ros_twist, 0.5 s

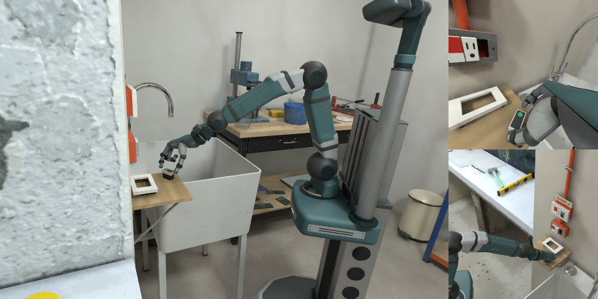R 611 156 43, 22 50 -84, 92 -40 0, 35, tips 15 12 125, 15 82 126, 7 43 74. Base. Camera 290 1027 437, 14 -93 -33, -98 -16 6

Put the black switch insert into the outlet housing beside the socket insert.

twist: {linear: {x: 0.001, y: 0.001, z: -0.014}, angular: {x: 0.00, y: 0.00, z: 0.00}}
gripper: {position: 0.027}
thumb: {thumb_x: 0.002, thumb_y: 0.013, thumb_z: 0.000}
index: {index_x: 0.000, index_y: -0.011, index_z: -0.001}
middle: {middle_x: 0.000, middle_y: 0.000, middle_z: 0.000}
cmd_vel: {linear: {x: 0.000, y: 0.000}, angular: {z: 0.000}}
